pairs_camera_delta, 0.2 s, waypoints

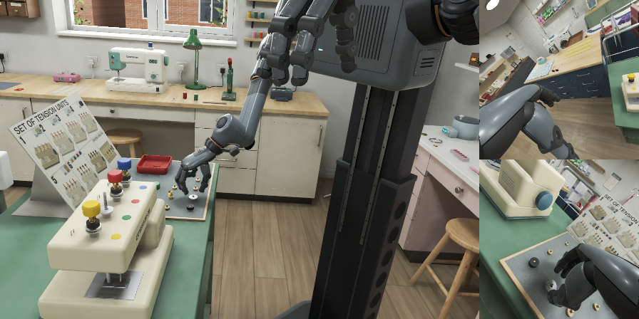R -144 91 1142, -10 92 39, -95 3 -30, 34, tips 17 21 124, 26 72 124, 6 72 125, -13 40 67. L 80 -101 384, -6 92 40, 78 -20 59, 96, tips 17 13 122, 29 -106 123, 6 -107 125, -18 -107 121. Camera 597, 6 -92 -40

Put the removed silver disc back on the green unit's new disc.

R: position x=-2 y=+15 z=+6 grip=+1 thumb thumb_x=+0 thumb_y=+0 thumb_z=+0 index index_x=+0 index_y=+0 index_z=+0 middle middle_x=+0 middle_y=+1 middle_z=+0 ring ring_x=+0 ring_y=+0 ring_z=+0 | L: position x=+0 y=+0 z=+0 rotation rx=+0.0 ry=+0.1 rz=+0.0
